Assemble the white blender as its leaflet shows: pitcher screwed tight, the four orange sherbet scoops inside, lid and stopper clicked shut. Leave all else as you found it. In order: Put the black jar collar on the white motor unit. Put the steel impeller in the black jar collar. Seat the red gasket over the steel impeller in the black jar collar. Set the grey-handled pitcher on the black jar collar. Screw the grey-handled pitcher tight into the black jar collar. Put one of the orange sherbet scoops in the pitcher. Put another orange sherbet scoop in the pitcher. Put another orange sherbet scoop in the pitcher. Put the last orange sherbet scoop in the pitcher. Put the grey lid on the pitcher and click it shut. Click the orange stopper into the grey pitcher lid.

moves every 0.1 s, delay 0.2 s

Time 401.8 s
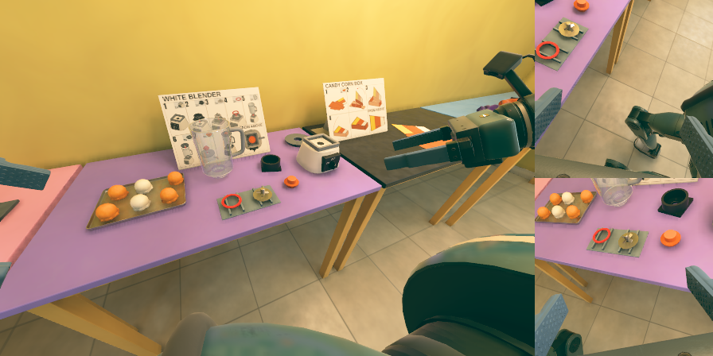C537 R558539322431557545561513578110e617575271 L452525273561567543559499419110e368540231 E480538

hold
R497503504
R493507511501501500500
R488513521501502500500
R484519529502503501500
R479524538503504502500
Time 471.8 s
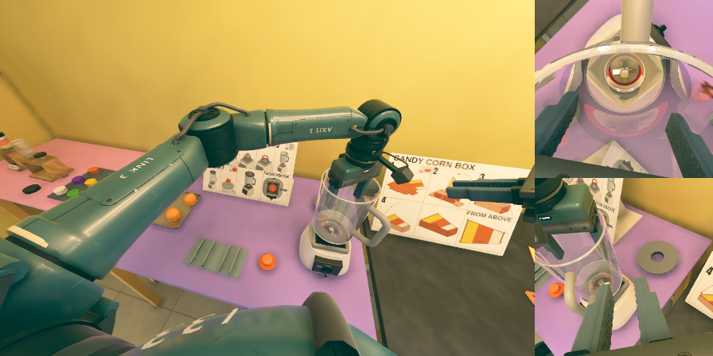C540 R587555311455559567583500556021e632538203 L550584330501600500416501445082e475533320 E515540

L500500500500447500500e501502500
Re500500500 L500500500500447500500
L500500500500448500500
L500500500500448500500
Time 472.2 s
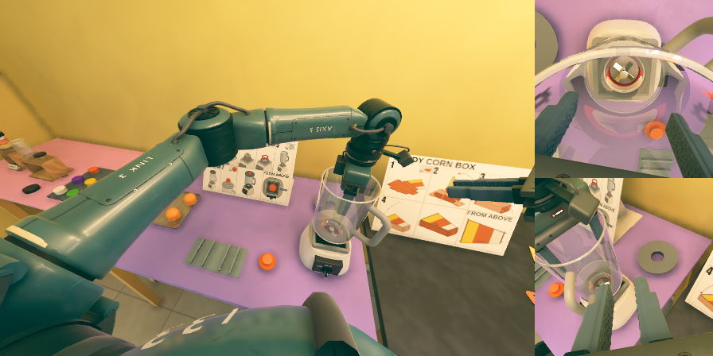C540 R587555311455559567583500556021e632538204 L550583330501600500478500403082e475533320 E515540

L500501500500448501500
L500500500500448501500e501501499
Re500500500 L500500500500447500500
L500500500500447500500e500501500
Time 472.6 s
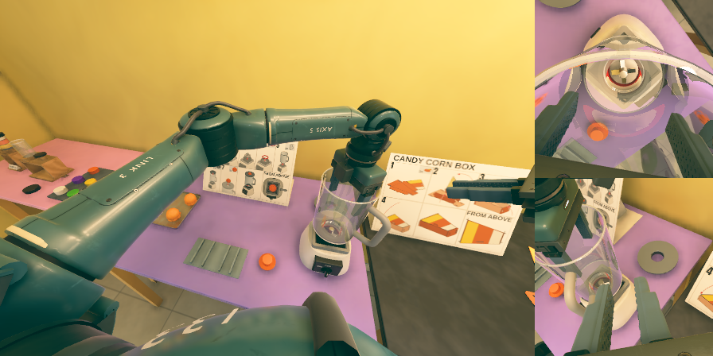C540 R587555311455559567583500556021e632539204 L550583330500600500551500414082e476532320 E515540

Re500495499 L500499500500448500500
L500501499500448500500e501503501
Re500495499 L500499500501448500500
L500501500500448500500
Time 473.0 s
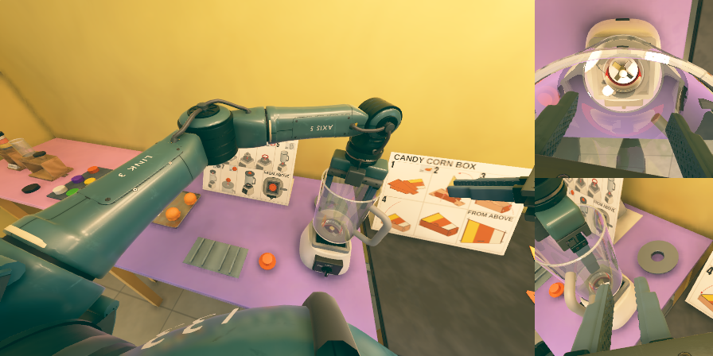C540 R587556311455559567583500556021e632538203 L550584330501600500596499473082e475533320 E515540

L500500501500448500500
L500499500500447500500
L500500499500447501500
L500500500500447500500
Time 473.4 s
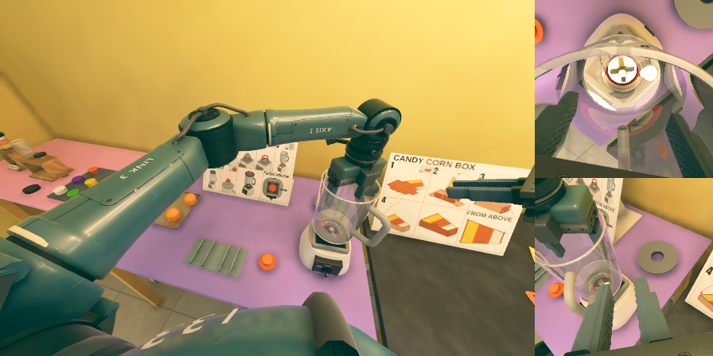C540 R587555311455559567583500556021e632538203 L550584330501600501588499548082e475534320 E515540

L500500500500449500500
L500500500500458500500
L500500500500470500500
L500500500500484500500
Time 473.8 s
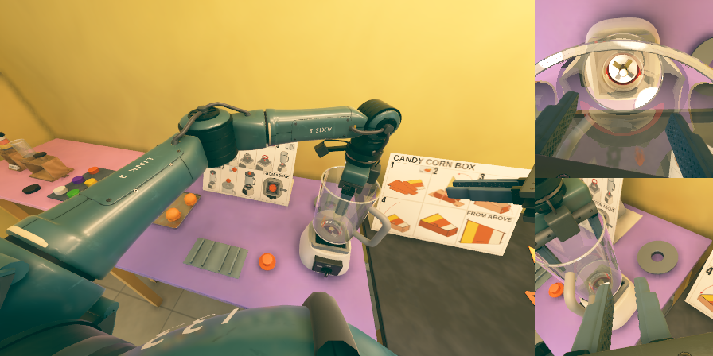C540 R587555311455559567583500556021e632538203 L550584330501600500536499593082e475533320 E515540

hold
hold
L501501501500500500528
hold
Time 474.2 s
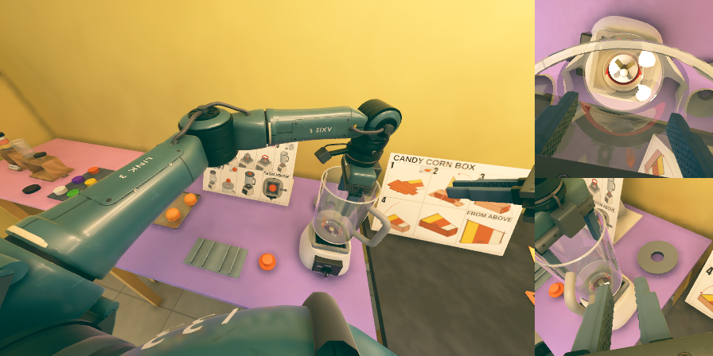C540 R587555311455559567583500556021e632538203 L550584330501600500522499598082e475533320 E515540

hold
L500501501500502500500
L500500501500511500500
L500500501500523500500
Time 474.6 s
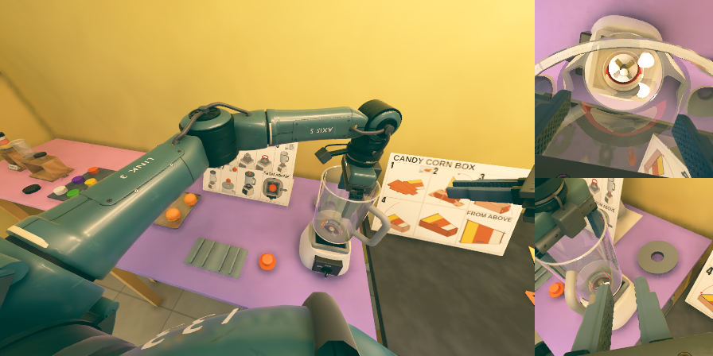C540 R587555311455559567583500556021e632538203 L551584330501600500523499597096e476533320 E515540

L499501501500538500500
L499501501500549500500
L500501501500554500500
L500501501501555500500
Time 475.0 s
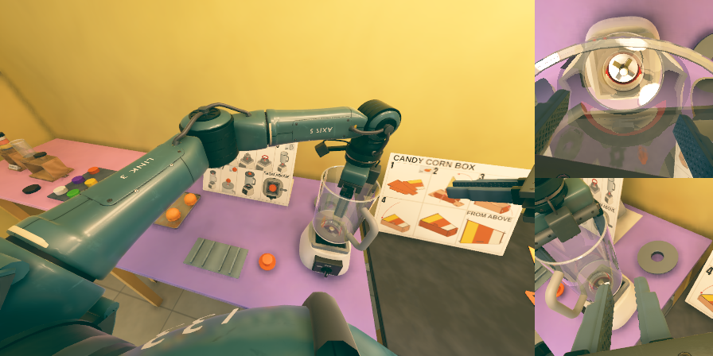C540 R587555311455559567583500556021e632538204 L550584330501600500567500574097e476534320 E515540

L500501501501554500500
L500501502501555500500
L501501502501555500500
L501501502502555500500
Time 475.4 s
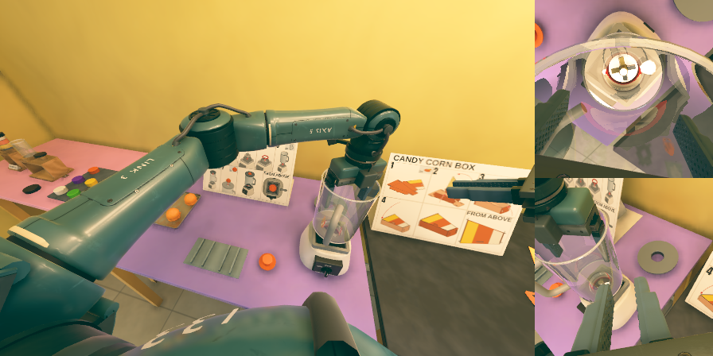C540 R587555311455559567583500556021e632538204 L550584330501600499600499504097e476534320 E515540

L501501502502554500500
L501501502502554499500
L501502502501555499500
L502502502501555499500
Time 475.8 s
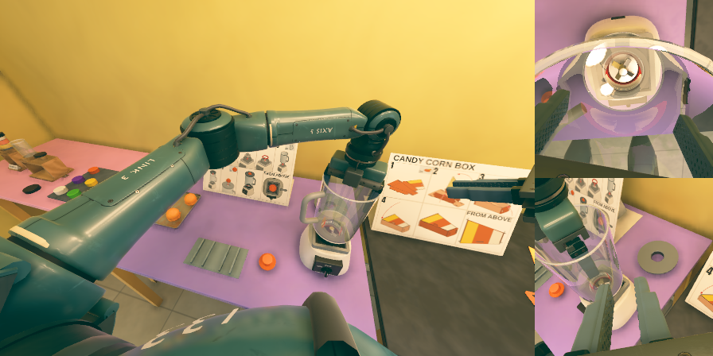C540 R587555311455559567583500556021e632538204 L550584330500600499572499431097e476534320 E515540

L502502502502555499500
L502502502502555499500
L502502502501555498500
L502501502501555498500
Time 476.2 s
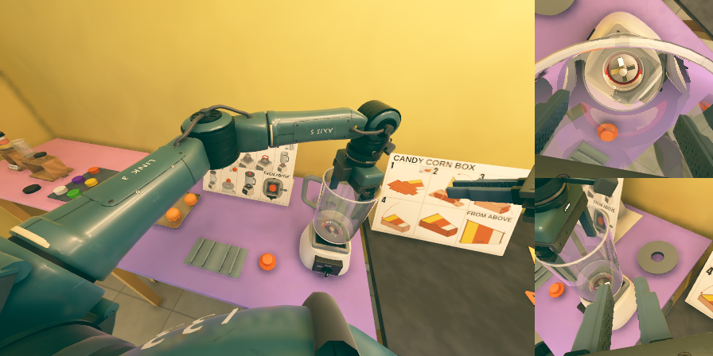C540 R588555311455559567583500556021e632538204 L550584330499600499501499400097e476534320 E515540

L502501501501555498500
L503501501501554498500
L503501500500554498500
L503501500500555498500
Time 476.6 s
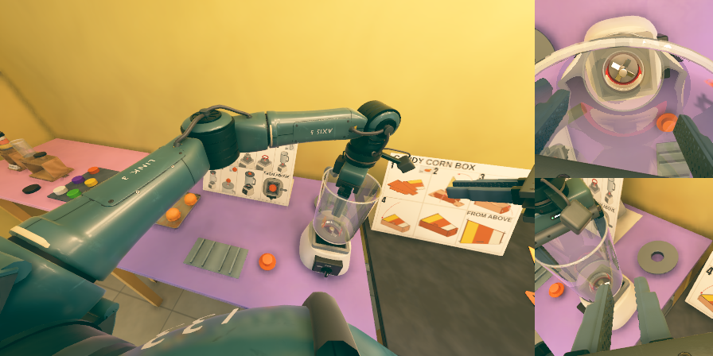C540 R587555311455559567583500556021e632538203 L550585330499600500429499430097e476534320 E515540

L502501500500555498500
L502501500500553498500
L502501500500544499500
L502501499500533499500
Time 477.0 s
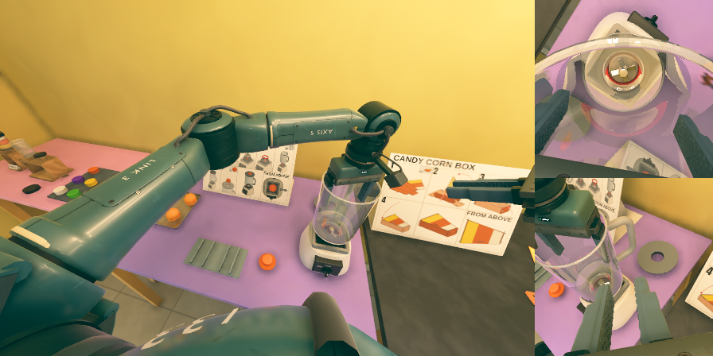C540 R587555311455559567583500556021e632538203 L550585330499600500400499501097e476534320 E515540

L501503499500521499500
L501505500499513499500
L501506500499510499500
L502508499500510499500
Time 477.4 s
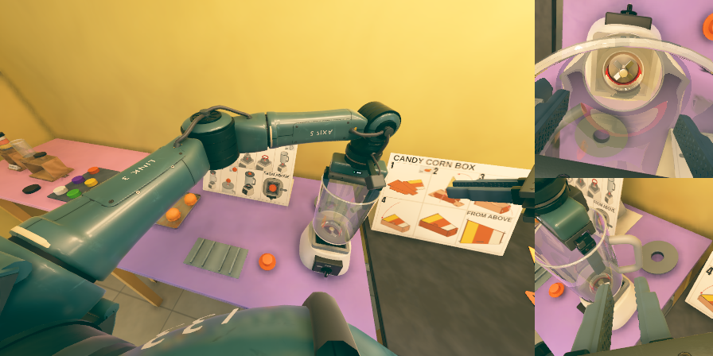C540 R587555311455559567583500556021e632538204 L550585331500600501407500536097e476535320 E515540

L501510499500509499500
L501512500499509499500
L501512500499510499500
L501512500500510499500
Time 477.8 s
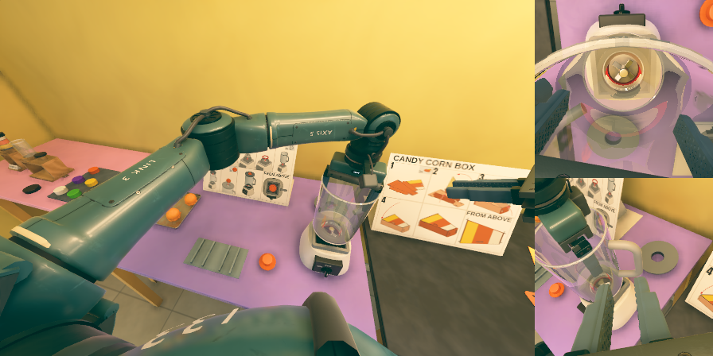C540 R587555311455559567583500556021e632538204 L550585331500600501413500549097e476535320 E515540

L501512500499509499500
L501512500499509499500
L501512500499510499500
L501512500499510500500
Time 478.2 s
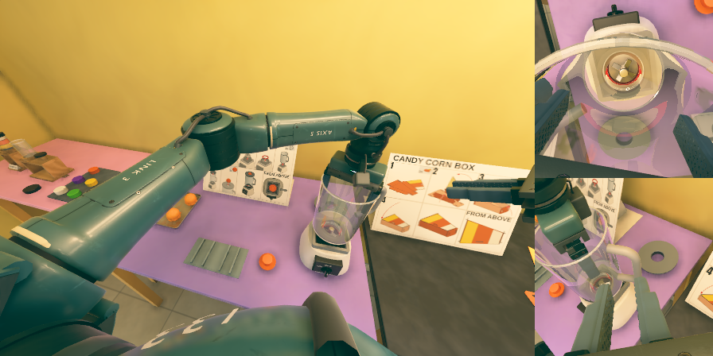C540 R588555311455559567583500556021e632538204 L550585331500600501420499560097e476535320 E515540

L501512500499510500500
L501512500499510499500
L501512500499511499500
L501512500499512500500
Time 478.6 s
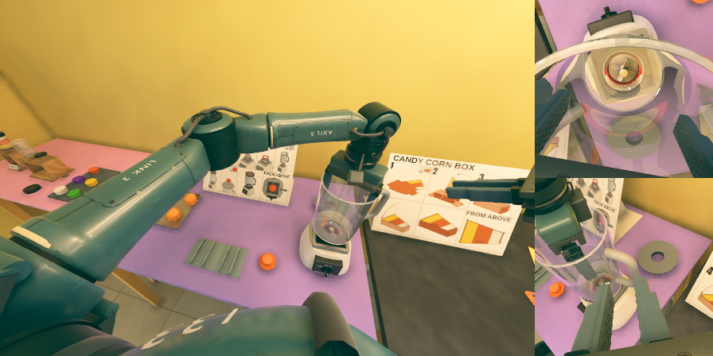C539 R588555311455559567583499556021e632538204 L551585331500600501428499569097e476535320 E515540

L501501502500499500500
hold
hold
hold
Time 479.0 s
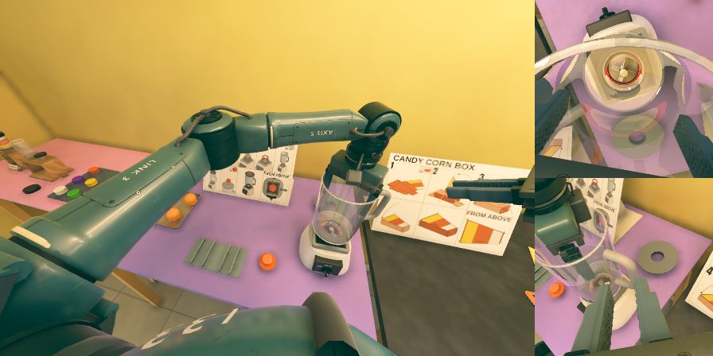C540 R587555311455559567583500556021e632538203 L550585330499600501428499569097e476534320 E515540

hold
hold
hold
hold
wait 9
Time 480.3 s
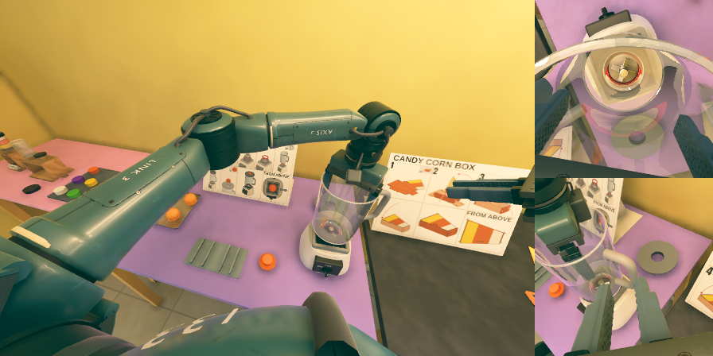C540 R587555311455559567583500556021e632538203 L550585331500600501429499570097e476535320 E515540

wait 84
L500501501500499500490
L500501501500499500490
L500501500500499500490
L500501500500500500479
hold
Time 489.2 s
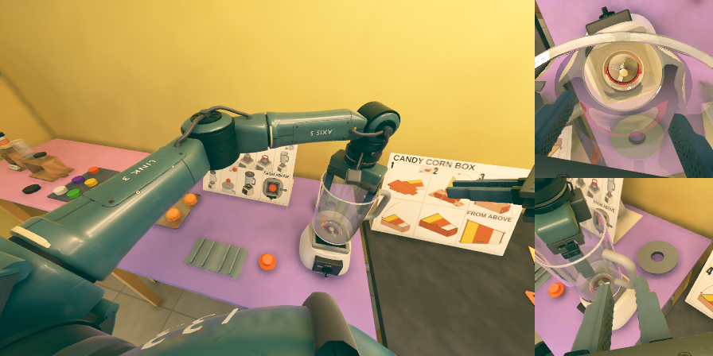C540 R587555311455559567583500556021e632538203 L550585331500600501428500570084e476535320 E515540

hold
L500499500
L500492500
L500482500
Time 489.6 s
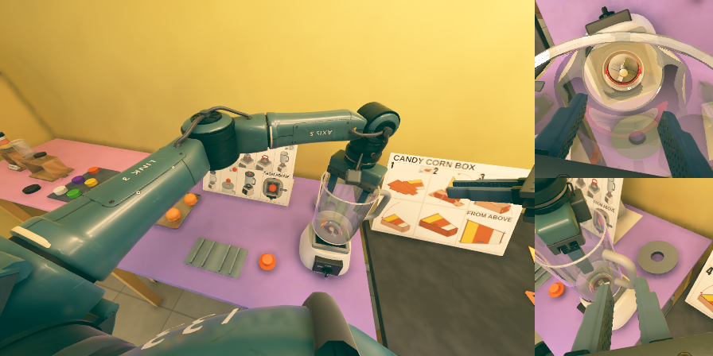C540 R587555311455559567583500556021e632538203 L550585331500600501429500570066e476535320 E515540

L500468500500499500500
L499455500
L495451501500500500500
L489453503499503501500
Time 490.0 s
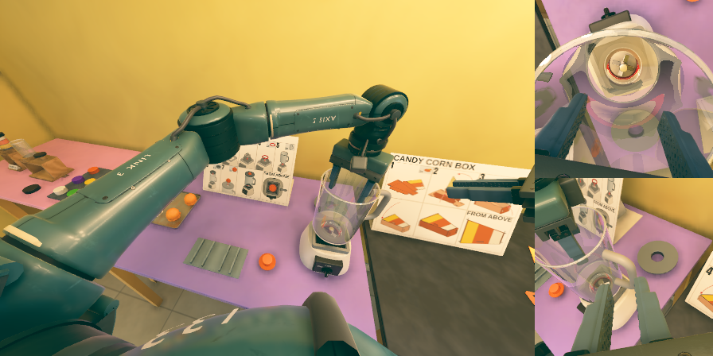C540 R587555311455559567583500556021e632538203 L550573331500600501428500569066e476528319 E515540

L488461502495507498500
L491470498490510493500
L498481493484511485500
L505488491481512477500
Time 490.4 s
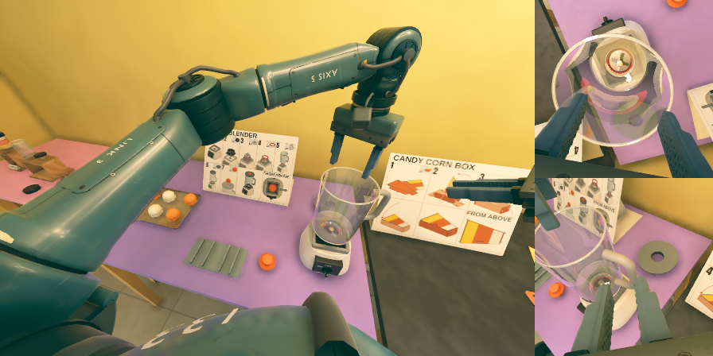C540 R587555311455559567583500556021e632538203 L546556331504600493435508575066e473521319 E515540

L511494493483509468500
L514496497487503463500
L511496504491494462500
L506494510493485463500
